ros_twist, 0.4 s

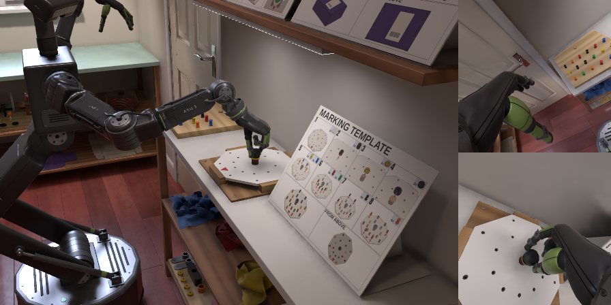R 553 -559 76, -1 0 -100, 95 -32 -1, 7, tips -3 32 125, 33 62 125, 6 45 70, -10 42 62, -22 41 56. L 288 174 343, 0 0 -100, -100 0 0, 96, tips 15 12 123, 21 -106 124, 4 -106 125, -13 -107 122, -28 -104 102. Base. Camera -25 -1737 685, 35 84 -42, 92 -38 0

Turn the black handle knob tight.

right_twist: {linear: {x: 0.000, y: -0.001, z: 0.000}, angular: {x: 0.00, y: 0.00, z: 0.00}}
right_gripper: {position: 0.000}
right_thumb: {thumb_x: 0.021, thumb_y: 0.005, thumb_z: 0.000}
right_index: {index_x: -0.011, index_y: -0.008, index_z: -0.003}
right_middle: {middle_x: 0.000, middle_y: 0.000, middle_z: 0.000}
right_ring: {ring_x: 0.000, ring_y: 0.000, ring_z: 0.000}
right_little: {little_x: 0.000, little_y: 0.000, little_z: 0.000}
left_twist: {linear: {x: 0.000, y: 0.000, z: 0.000}, angular: {x: 0.00, y: 0.00, z: 0.00}}
left_gripper: {position: 0.096}
left_thumb: {thumb_x: 0.000, thumb_y: 0.000, thumb_z: 0.000}
left_index: {index_x: 0.000, index_y: 0.000, index_z: 0.000}
left_middle: {middle_x: 0.000, middle_y: 0.000, middle_z: 0.000}
left_ring: {ring_x: 0.000, ring_y: 0.000, ring_z: 0.000}
left_little: {little_x: 0.000, little_y: 0.000, little_z: 0.000}
cmd_vel: {linear: {x: 0.000, y: 0.000}, angular: {z: 0.000}}
